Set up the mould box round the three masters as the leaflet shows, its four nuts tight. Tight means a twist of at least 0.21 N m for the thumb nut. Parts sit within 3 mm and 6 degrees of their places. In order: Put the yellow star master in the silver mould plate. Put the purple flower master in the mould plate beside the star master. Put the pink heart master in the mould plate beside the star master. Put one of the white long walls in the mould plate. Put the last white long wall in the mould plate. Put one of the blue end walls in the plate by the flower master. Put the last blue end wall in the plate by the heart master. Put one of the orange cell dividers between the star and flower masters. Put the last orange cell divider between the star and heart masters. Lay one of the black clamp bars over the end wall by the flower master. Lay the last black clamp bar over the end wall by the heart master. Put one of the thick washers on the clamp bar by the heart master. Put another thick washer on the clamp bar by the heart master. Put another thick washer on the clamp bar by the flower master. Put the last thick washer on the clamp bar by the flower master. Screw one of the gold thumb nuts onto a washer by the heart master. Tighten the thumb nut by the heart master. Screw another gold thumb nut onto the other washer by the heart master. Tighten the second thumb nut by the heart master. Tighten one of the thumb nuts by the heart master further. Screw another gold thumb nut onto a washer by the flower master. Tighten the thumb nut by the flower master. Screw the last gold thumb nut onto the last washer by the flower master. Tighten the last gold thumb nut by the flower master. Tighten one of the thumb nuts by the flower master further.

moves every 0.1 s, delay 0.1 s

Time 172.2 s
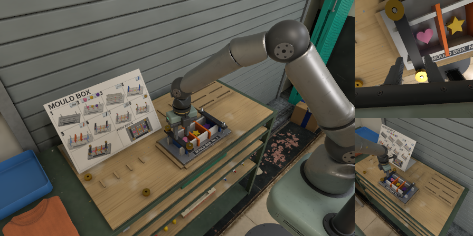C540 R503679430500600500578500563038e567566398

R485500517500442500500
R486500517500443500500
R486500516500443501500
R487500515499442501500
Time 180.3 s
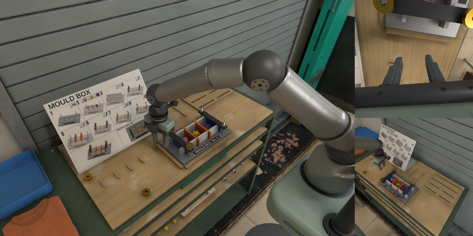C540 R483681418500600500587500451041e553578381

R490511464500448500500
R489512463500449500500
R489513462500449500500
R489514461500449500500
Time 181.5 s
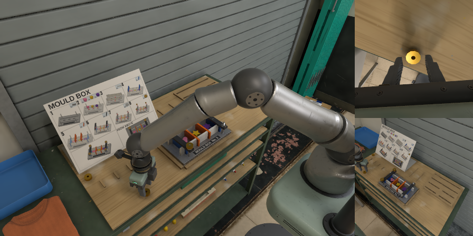C540 R472697377500600500531500595041e546587376

hold
R500506500
R500513500
R500514500
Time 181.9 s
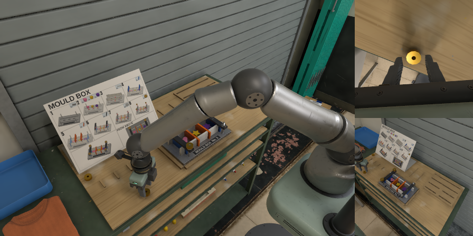C540 R472698377500600500531500595041e546588376

R501511500
R501506500
R500502500
hold
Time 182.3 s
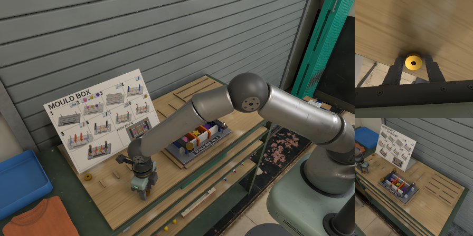C540 R472703377500600500531500595041e544590376

R500500500500500500460
hold
hold
hold
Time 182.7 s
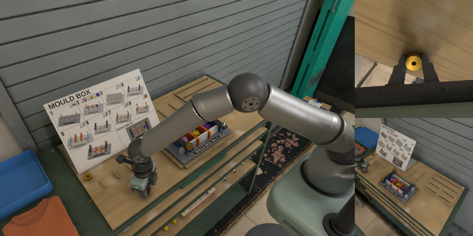C540 R472703377500600500531500595028e544590376

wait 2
R501490501500498500500
R503479503500493500500
R512469511500482500500
R521464521500472500500
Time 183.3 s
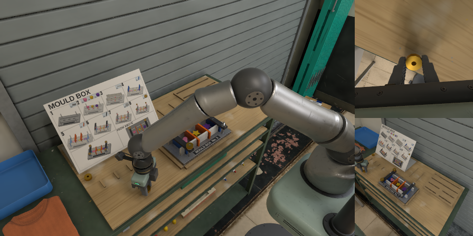C540 R473697378500600500523500597028e546587377

R531465530499464500500
R537471535499459500500
R541477538500456500500
R542482539501454499500
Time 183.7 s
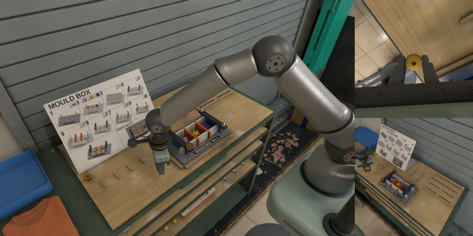C540 R488683392499600499467500594028e558572388

R543485540500451499500
R542487540500450499500
R543489541500450500500
R543492540500449500500
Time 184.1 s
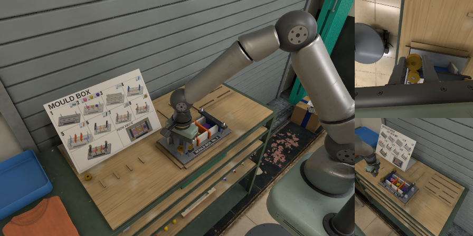C540 R507677410500600500411500546028e574562402

R544493541500449500500
R543494541500450500500
R544496541500452500500
R544499541500454499500
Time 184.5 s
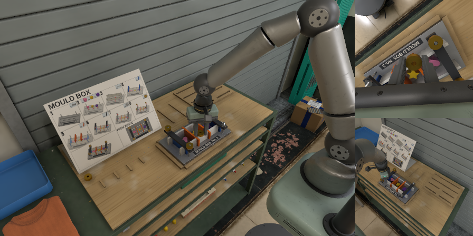C540 R526674428499600500404499472028e591556413

R544500541500456499500
R542502540500459500500
R537505535500466500500
R530508528500475500500e527508523
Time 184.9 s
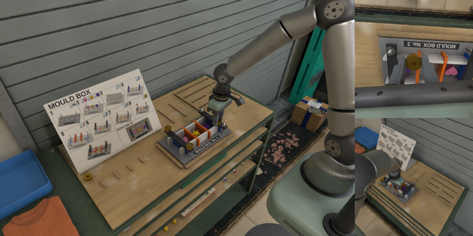C540 R545674445500600500440500420028e606555421

R519509519500484500500e523511524
R511509511500492500500e514510519
R504506504e506505510
hold
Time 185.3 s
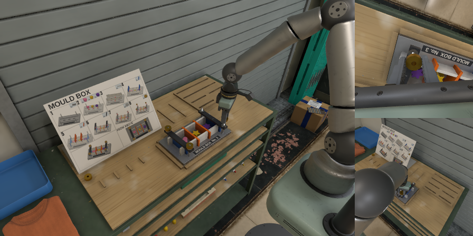C540 R553678453500600500458500409028e616559430

R500500500500500500500
hold
R500500500
R500503500
R500507500501500501500e502504506
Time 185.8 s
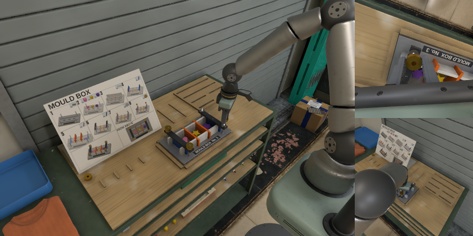C540 R553679453500600500458500409028e616559431

R500508500e503506508
R500507500e502506508
R499508500e501506509
R500508500e501506509
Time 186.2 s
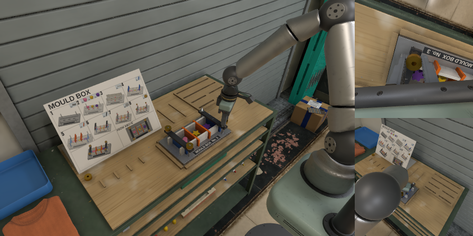C540 R553682453499600501458500409027e617561434

R500505500e501504505
Re500501501
hold
hold
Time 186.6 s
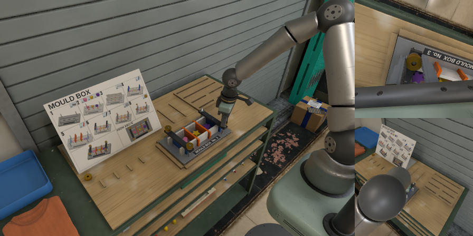C540 R553683453499600501458500409027e617563437

R500502500500524500500
R500502500500548500500
R500502500499556500500
R500501500499557501500
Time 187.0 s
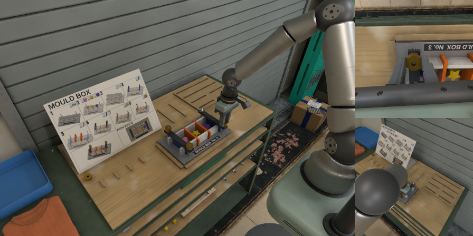C540 R553683453499600501422500437027e614561434

R500501500500557500500
R500501500500557500500
R500501500499557501500
R500501500499557501500
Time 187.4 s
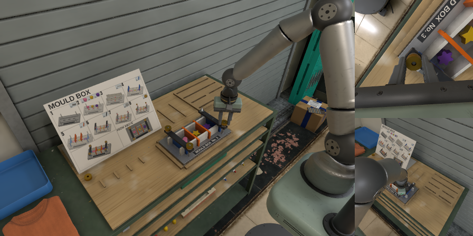C540 R553684453499600501402499518027e608558427

R500501500500557500500
R500501500500557500500
R500501500499556501500
R501501500499556500500
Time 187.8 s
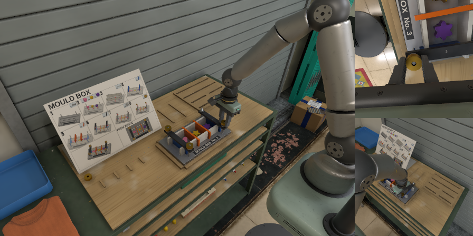C540 R552684453499600501450499587027e602556421

R501501500500556500500
R501501500500557500500
R501501500499557500500
R501501500500556500500
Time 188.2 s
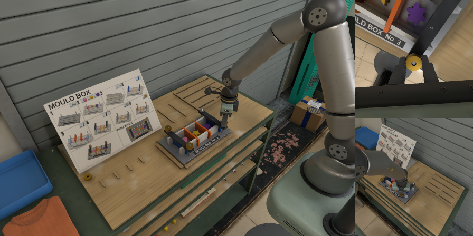C540 R552684453499600501534500594027e597555416

R501501500500556500500
R501501500499557500500
R501501500499557500500
R500501500500556501500
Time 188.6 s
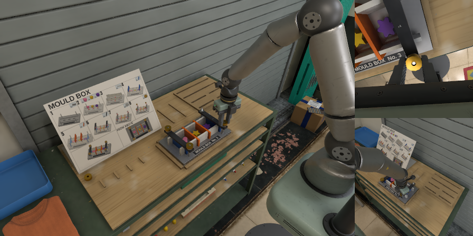C540 R553684453500600500594500535027e592555411

R500500500500556501500
R500500500500557500500
R500500500500556501500
R500500500500556501500
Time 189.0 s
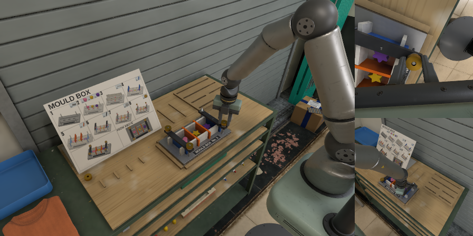C540 R553684453500600500582500443027e585556404

R500500500500556500500
R500500500500556500500
R500500500500556501500
R500500500500556500500
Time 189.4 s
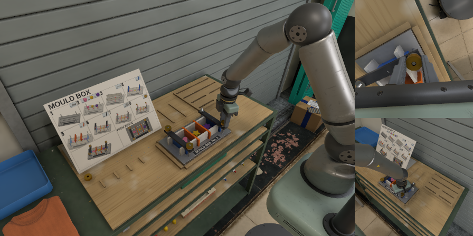C540 R553684453500600500510500400027e579557399

R500500500500556500500
R500500500500556500500
R500500500500556500500
R500500500500554500500
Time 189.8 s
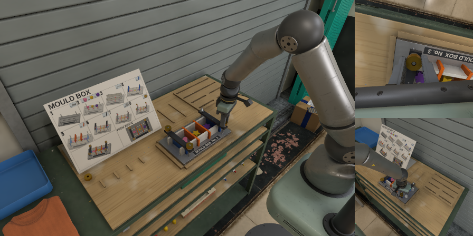C540 R553684453500600500439500421027e574559394

R500500500500540500500e484509486
R500500500500523500511e486509487
R500500500500510500500
R500500500500503500500
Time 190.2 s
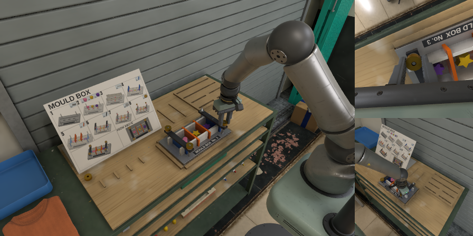C540 R553684453500600500407500462038e567564388

hold
R500500500500496500500
R500500500500476500500
R501500500500454500500
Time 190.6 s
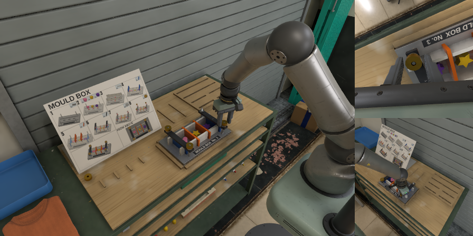C540 R553684453500600500414500449038e569563389

R500500500500445500500
R500500500500444500500
R500500500500444500500
R500500500500443500500
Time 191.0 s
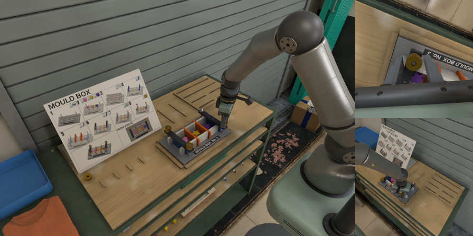C540 R553684453500600500482500402038e576559396

R500500500500443500500
R500500500500444500500
R500500500500444500500
R500500500500444500500
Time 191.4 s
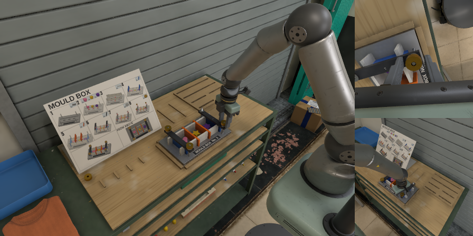C540 R553684453500600500564500423038e582557401

R500500500500443500500
R500500500499443500500
R500500500499444500500
R500500500500444500500
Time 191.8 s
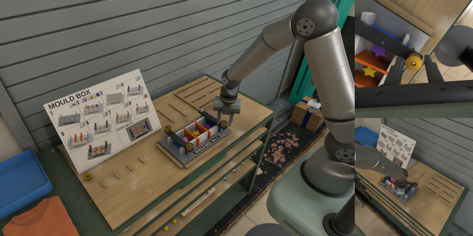C540 R553684453500600500599500489038e586556406

R500500500500444500500
R500500500500444500500
R500500500500444500500
R500500500500444500500
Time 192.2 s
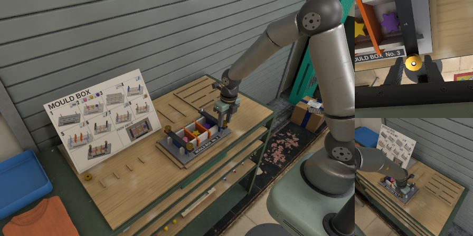C540 R553684453500600500566500576038e593555412

R500500500500444500500
R500500500500444500500
R500500500500443500500
R500500500500443500500
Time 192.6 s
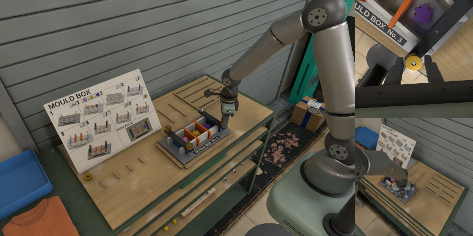C540 R553684453500600500496500600038e597555416

R501500500500444500500
R501500499500444500500
R500500500500444500500
R500500500500444500500
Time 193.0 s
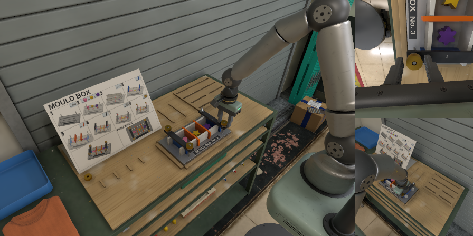C540 R553684453500600500415500552038e603556422

R500501500500444500500
R500501500500444500500
R500500500500444500500
R500500500500443500500
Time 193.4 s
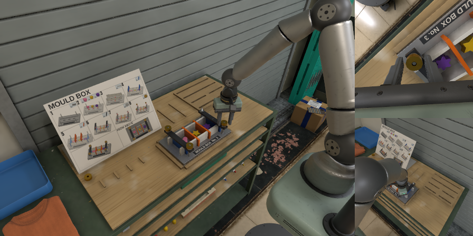C540 R553684453500600500402500479038e608558427

R500500500500443500500
R500500500499447500500
R500500500500461500500
R500500500500477500484e510507511
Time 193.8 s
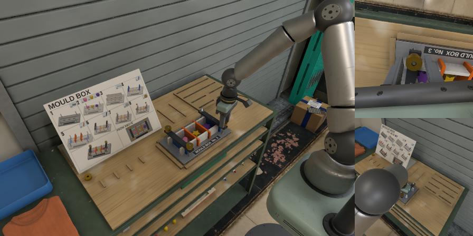C540 R553684453500600500448500415038e614561434

R500500499500489500500
hold
hold
hold
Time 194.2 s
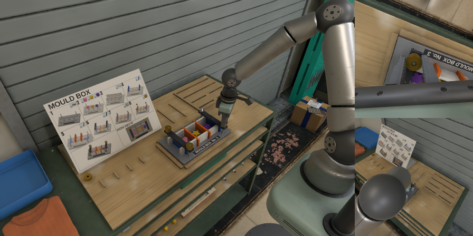C540 R553684453500600500461500408027e617563437

R500500500500500500493
R500500500500500500504
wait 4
R500501500500524500500
R500501500500549500500
R500501500500556500500
R500501500500556500500
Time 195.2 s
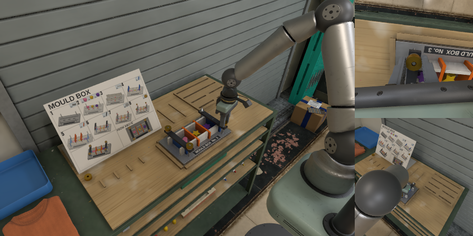C540 R553684453500600500424500435027e612560432

R500501500500557500500
R500501501500557500500
R500501501500556500500
R500501501500556500500
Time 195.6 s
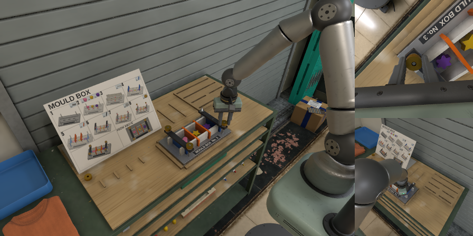C540 R553684453500600500401500516027e606557426

R501501501500557500500
R501501501500557499500
R501501500500556499500
R501501500500556499500
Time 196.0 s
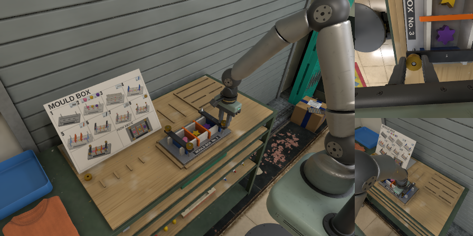C540 R552684453499600500440500580027e602556421

R501501500500556499500
R501501500500557499500
R501501500500557499500
R501501500500556500500
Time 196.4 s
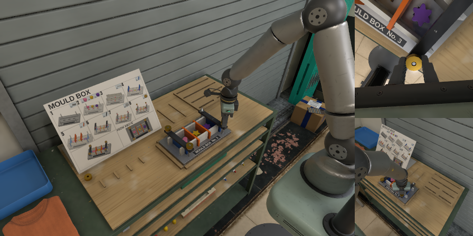C540 R552684453500600500522500598027e597555416

R501501500500556500500
R501501499500556500500
R501501499500556500500
R501501499500556500500
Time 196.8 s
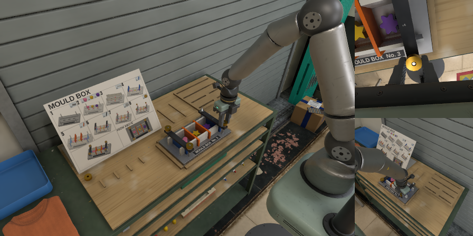C540 R552684453500600500588500547027e591555411

R501501499499556500500
R500501499499557500500
R500501499500556500500
R500501499500556500500
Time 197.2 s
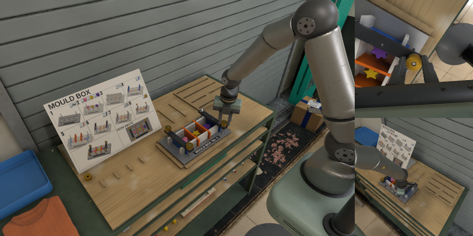C540 R553684453500600500588500453027e585556404

R500501499500557500500
R500501500500556500500
R500501500500556500500
R500501500500556500500
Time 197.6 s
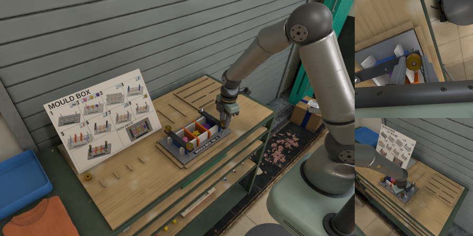C540 R553684453500600500521500402027e579558399

R500501500500556500500
R500501500500556500500
R500501500500557500500
R500500500500554500500
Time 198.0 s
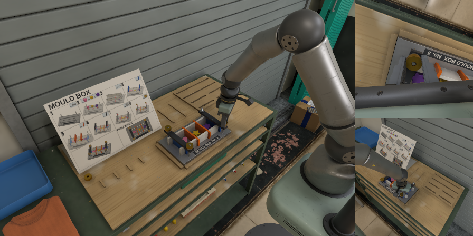C540 R553684453500600500439500420027e572561393

R500500501500539500500
R500500501500523500500
R500500501500511500500e493505495
hold
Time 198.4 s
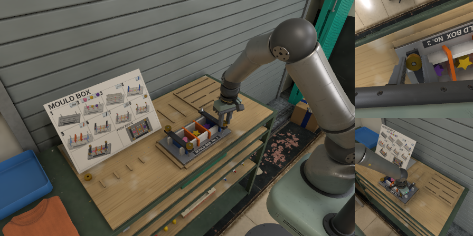C540 R553684453500600500408500461027e568563389

hold
R500500501500499500511
hold
hold
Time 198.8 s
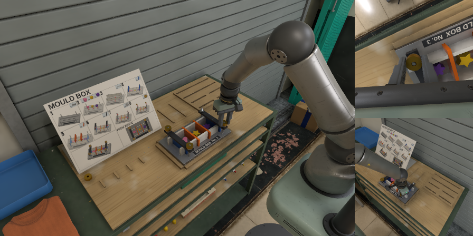C540 R553684453500600500407500462037e568563389

hold
hold
hold
R500492500e500499493
R498484499500499500500e500498486
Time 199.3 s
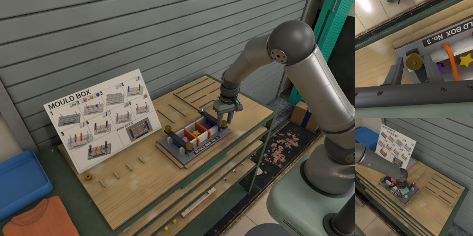C540 R553684453500600500408500462038e568563389

R488486494500493501500e501497487
R475493489500485502503
R461497484501474503500
R450499479502463505500
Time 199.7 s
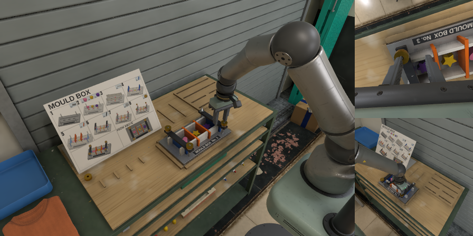C540 R542679448497600500419498441041e568562383

R443501476503456506500
R442503476504453506500
R442504476505450507500
R443504476507449507500
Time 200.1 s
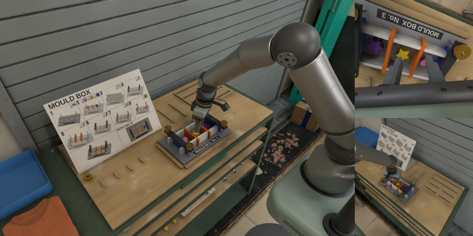C540 R517680438487599501478498402041e567563383

R445504477509448507500
R445504477510448507500
R447504478511448507500
R448505478513449507500
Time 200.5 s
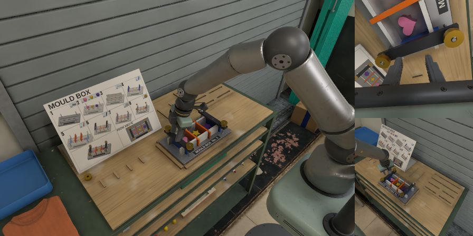C540 R495681429478598501546512412041e564566385

R447505478515449508500
R448505479516449507500
R448506479517450507500
R447507478518451507500
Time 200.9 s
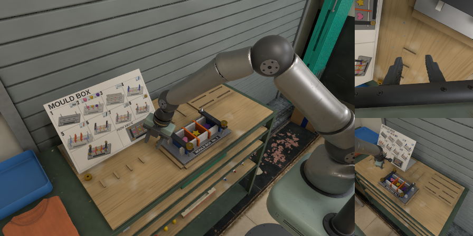C540 R469684417465594502593535485041e557574390

R446507478520451507500
R445507477522451507500
R444508476523453507500
R443510476524455506500
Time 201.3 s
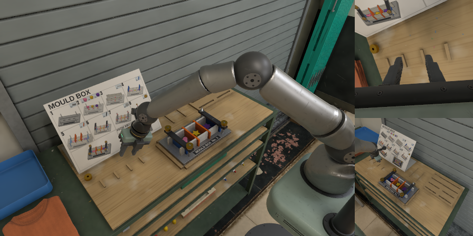C540 R448686408456590502576536553041e550584391

R442511476524457506500
R444512477523460506500
R451513480520467505500
R460514483516475504500
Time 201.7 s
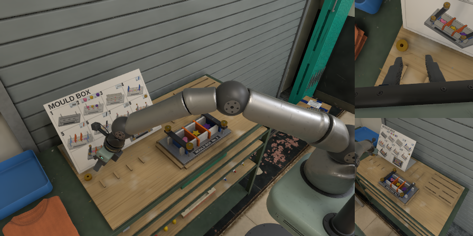C540 R423691398447585502525513596041e539604390

R473513489510485503500
R485511494505493502500
R494506498502497501500
R498503499501499500500
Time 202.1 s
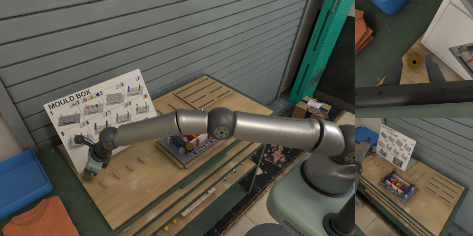C540 R413696394444583502505501600041e534626387

hold
hold
R500506500
R500513500500499501500
